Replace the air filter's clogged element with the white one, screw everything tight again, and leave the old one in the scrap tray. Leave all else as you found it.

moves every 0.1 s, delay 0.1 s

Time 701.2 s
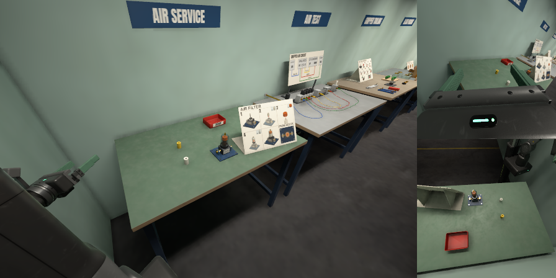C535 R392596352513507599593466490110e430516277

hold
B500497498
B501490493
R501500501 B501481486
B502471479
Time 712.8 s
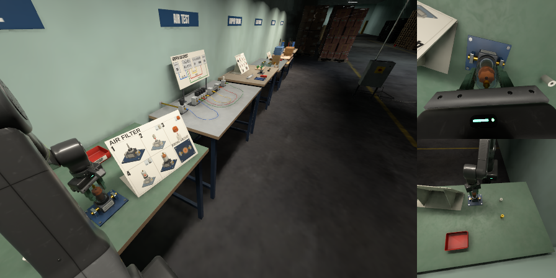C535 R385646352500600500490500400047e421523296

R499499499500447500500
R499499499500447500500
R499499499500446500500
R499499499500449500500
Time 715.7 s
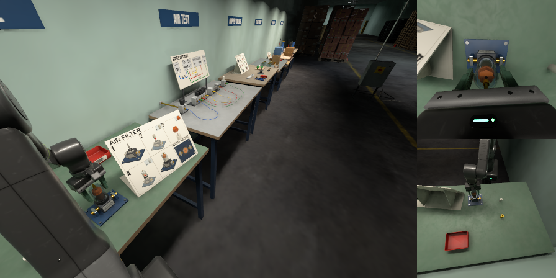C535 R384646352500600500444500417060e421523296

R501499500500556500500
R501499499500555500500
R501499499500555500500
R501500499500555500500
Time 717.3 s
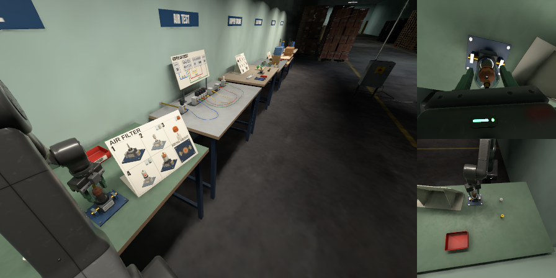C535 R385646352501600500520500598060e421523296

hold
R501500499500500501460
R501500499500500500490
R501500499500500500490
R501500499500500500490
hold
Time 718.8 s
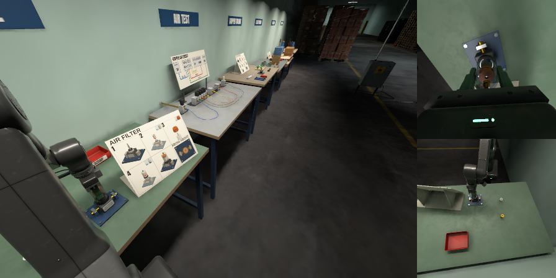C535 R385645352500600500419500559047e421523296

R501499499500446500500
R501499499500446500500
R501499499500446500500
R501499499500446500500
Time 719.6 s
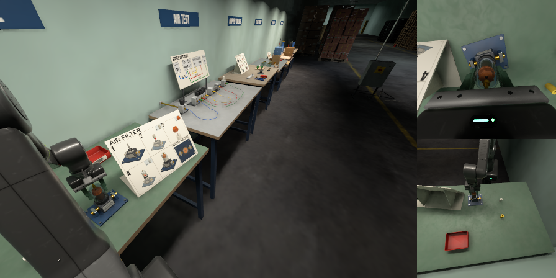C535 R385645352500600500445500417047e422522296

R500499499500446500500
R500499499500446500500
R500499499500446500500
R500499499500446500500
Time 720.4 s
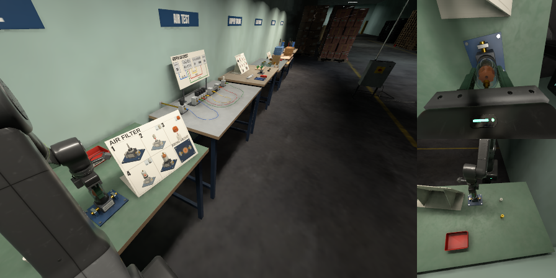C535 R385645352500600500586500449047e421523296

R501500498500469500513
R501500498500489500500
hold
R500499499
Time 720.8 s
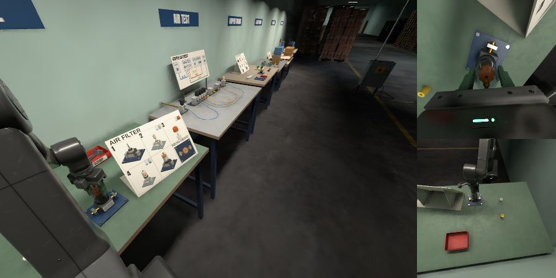C535 R385645352500600499600500495059e422523296

hold
R501499500500504500500
R501500499500523500500
R501500499501544500500
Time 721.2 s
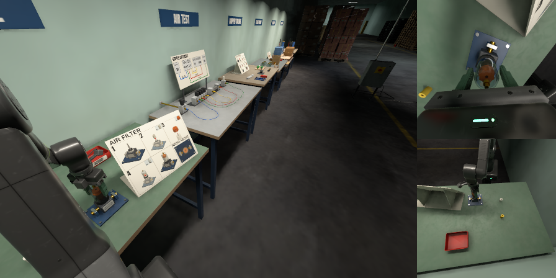C535 R385645352500600499598500481060e421523296

R501499499501553500500
R500499499500555500500
R500499500500556500500
R501499500500555500500
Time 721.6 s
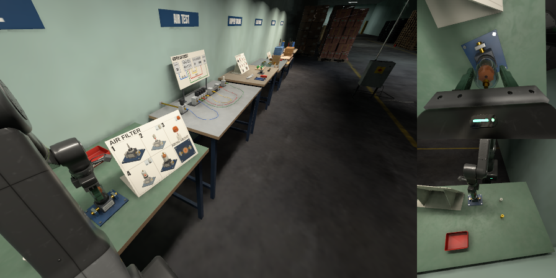C535 R385645352500600500553500415060e421523296

R501499499500555500500
R501500499500555500500
R500500499500555500500
R500499499500556500500
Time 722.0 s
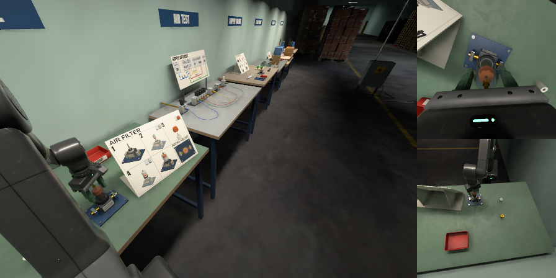C535 R385645352500600500473500404060e421523296

R501499499500556500500
R501499499500555500500
R501500499500555500500
R500500499500555500500
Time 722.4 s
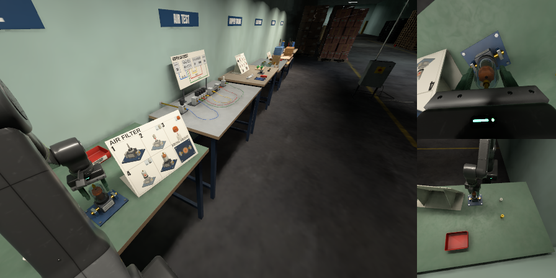C535 R385645352500600500411500455060e421522296

R500499499500555500500
R501499500500555500500
R501499500500556500500
R501500499501556500500
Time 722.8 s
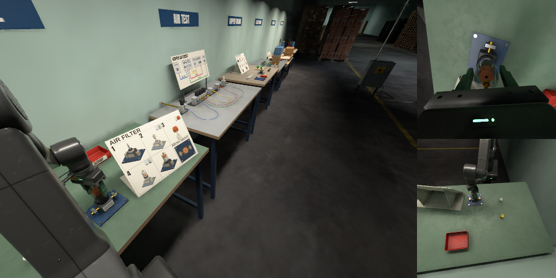C535 R385645352500600500407500536060e421523296

R500500499501555500500
R500499499500554500460
R501499499500552500460
R501499499500547500460
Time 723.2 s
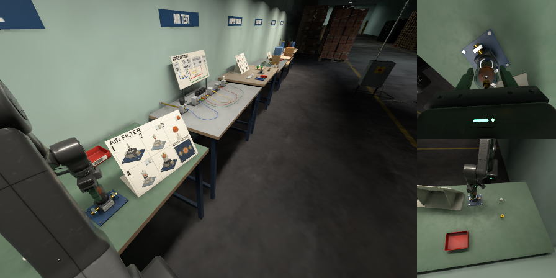C535 R385645352500600500454500589060e421523296

R501499499500529501500
R501499499501510500460
R501500499501501500490
R501500499500500500490
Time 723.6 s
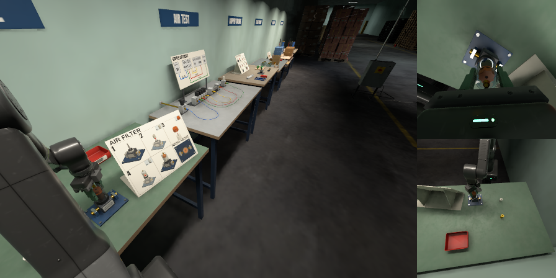C535 R385645352500600500488500599047e421523296

R501500499500500500490
hold
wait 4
R501499499500477500500
R501499499500454500500
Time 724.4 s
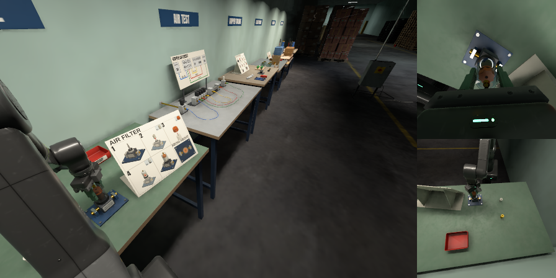C535 R385645352500600500475500597047e421523296

R501499499500447500500
R501499499500447500500
R501499499500446500500
R501499499500446500500
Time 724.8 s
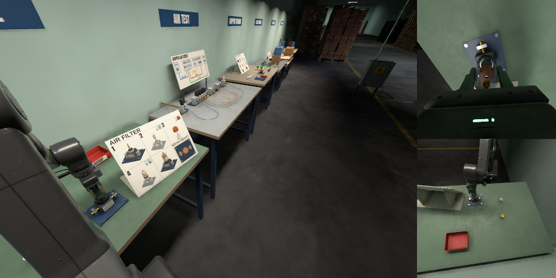C535 R385645352500600500413500549047e422522296

R501499499500446500500
R501499499500446500500
R501499499500446500500
R500499499500446500500
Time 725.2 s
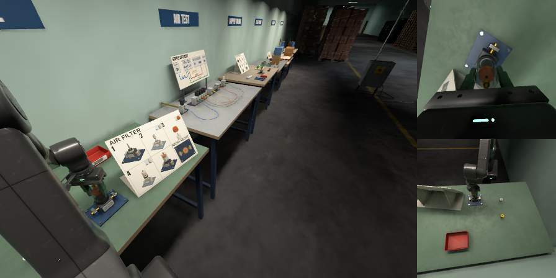C535 R385645352500600500402500480047e422522296

R500499499499446500500
R500499499499446500500
R500499499500446500500
R500499499500446500500
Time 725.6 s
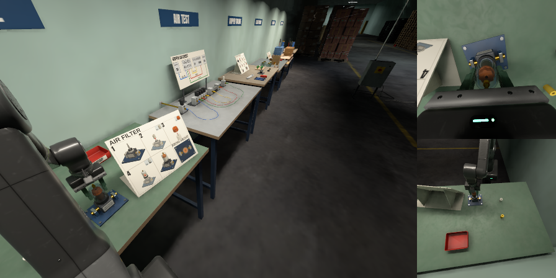C535 R385645352500600500447500415047e422522296

R500499499499446500500
R500499499500447500500
R500499499500447500500
R500499499500446500500
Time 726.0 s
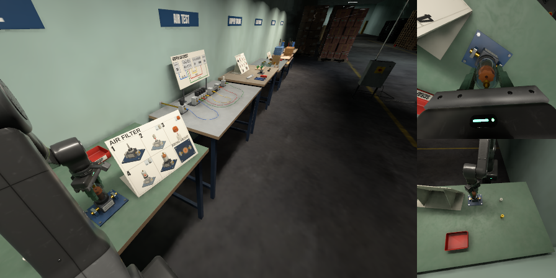C535 R385645352500600500534500406047e422522296

R500499499500446500500
R500499498500446500500
R500499498500446500500
R500499498500446500500
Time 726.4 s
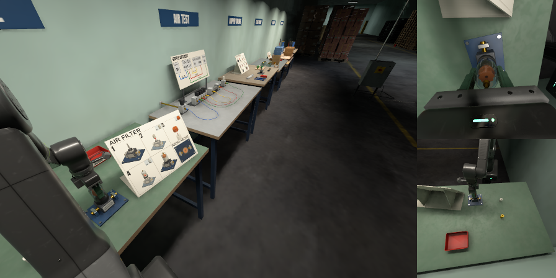C536 R385645352500600500587500452047e422522296

R501499498500446500500
R501499498500450500515
R501500498500469500513
R501500498500489500500
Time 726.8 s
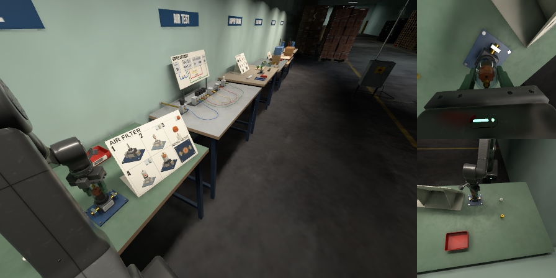C536 R385645352500600500597500524047e422522296

hold
R500499500500504500500
R501499500500523500500
R501499499500544500500
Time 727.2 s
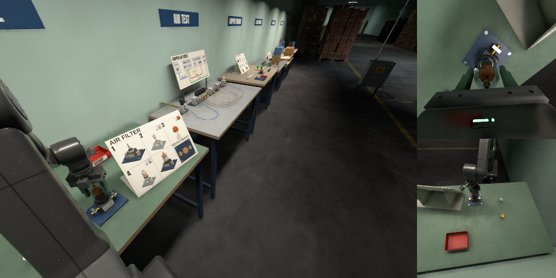C535 R385645352500600500599500514060e422522296

R501499499500554500500
R500499499500555500500
R500500499500555499500
R501500499500555499500
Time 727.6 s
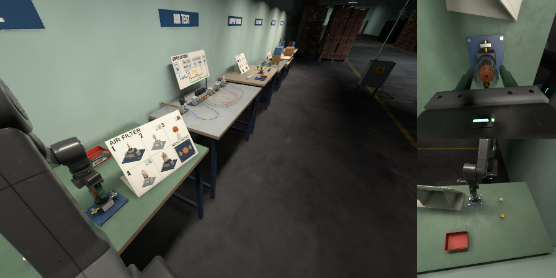C535 R385645352500600500578500437060e422522296

R501499499500555500500
R501499499501556500500
R501499499500556500500
R500499499500555500500
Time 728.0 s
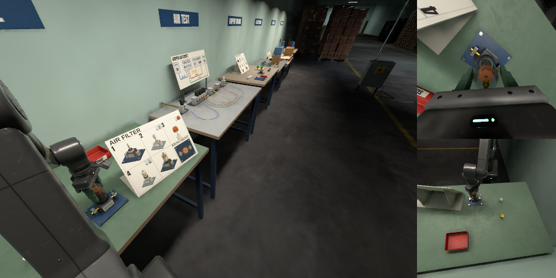C535 R385645352500600500516500401060e422522296

R500499500500555500500
R500500500500555500500
R501500499500555500500
R501500499500555500500
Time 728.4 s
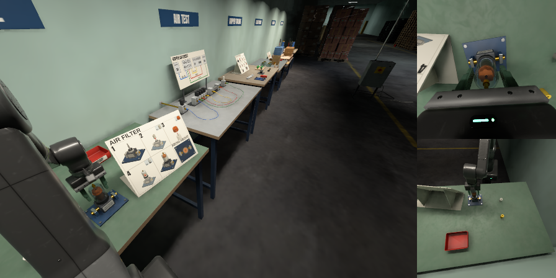C535 R385645352500600500430500429060e422522296

R501499499500556500500
R501499499500556500500
R501499499500555500500
R500499499500555500500
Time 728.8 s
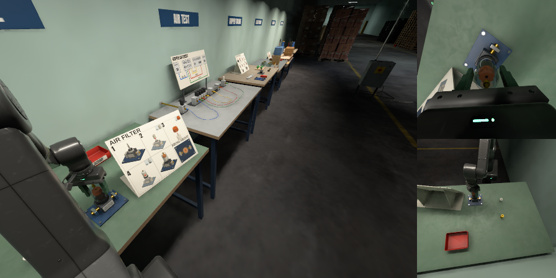C535 R385645352500600500400500494060e422522296

R500499500500555500500
R501500499500555500460
R501500499501553500460
R501499499501547500460
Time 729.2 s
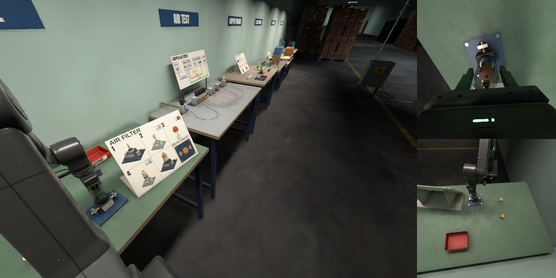C535 R385645352500600500435500576056e422522296

R500499499500528500460
R501499499500510500490
R501499499500501500490
R501499499500500500490
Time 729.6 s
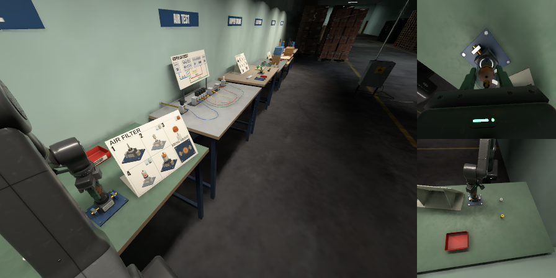C535 R385645352500600500456500590046e422522296

hold
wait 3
R501499499500477500500
R501499499500454500500
R501499499500447500500
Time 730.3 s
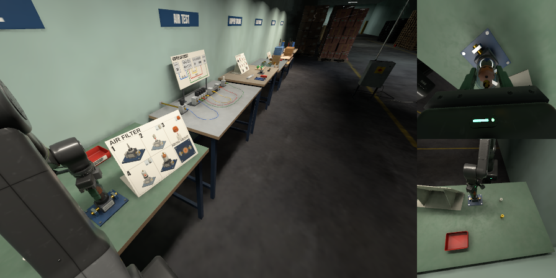C535 R385645352500600500436500577046e422522296

R501498499500447500500
R501498499500446500500
R501498499500446500500
R501498499500446500500
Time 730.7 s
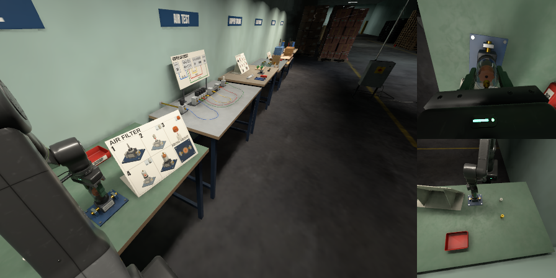C535 R385645352500600500400500508046e422522296

R501498499500446500500
R500498499500446500500
R500498499500446500500
R500498499500446500500
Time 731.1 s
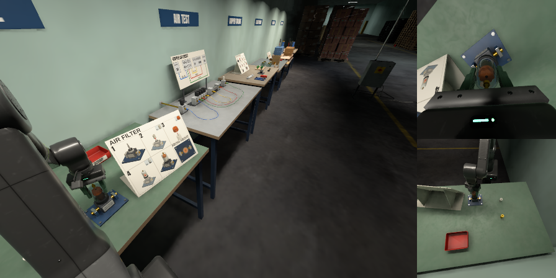C535 R385645352500600500426500433046e422522296

R500497499500446500500
R500497499500446500500
R500497499500446500500
R500497499500447500500
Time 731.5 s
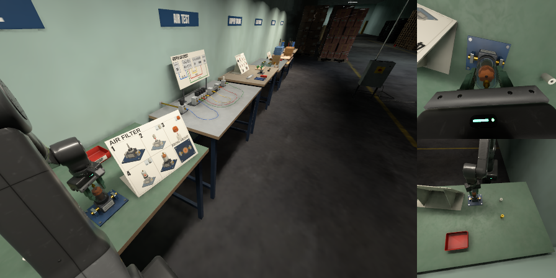C536 R385645352500600500488500401046e422522296

R500497499500447500500
R500497499500446500500
R500497499500446500500
R500496499500446500500
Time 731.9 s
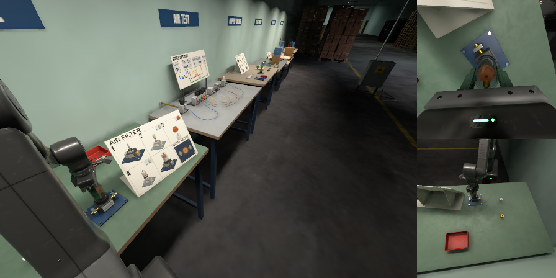C536 R385645352500600500563500422046e422522296

R500496498500446500500
R501496498500446500500
R501496498500446500500
R501496498500446500500
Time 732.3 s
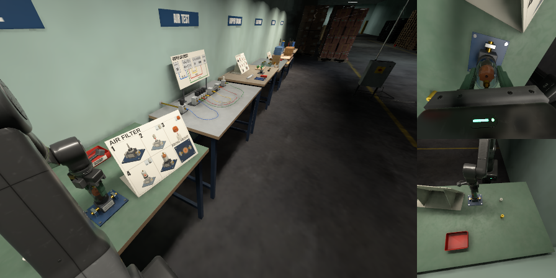C536 R385645352500600500600500503046e422522295

R501496498500450500500
R501496499500469500500
R500499499500489500500
R500500500500498500500
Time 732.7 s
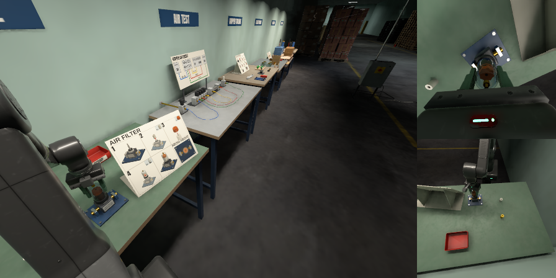C535 R385643352500600500583500556046e422522295

hold
hold
R501490499500509500500
R501479499500519500500
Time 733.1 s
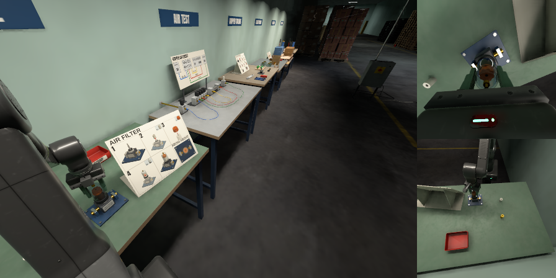C535 R385643352500600500583500556046e423522295

R501468499500527500500
R500463499500533500500
R500466499500531500500
R500473499500525500500
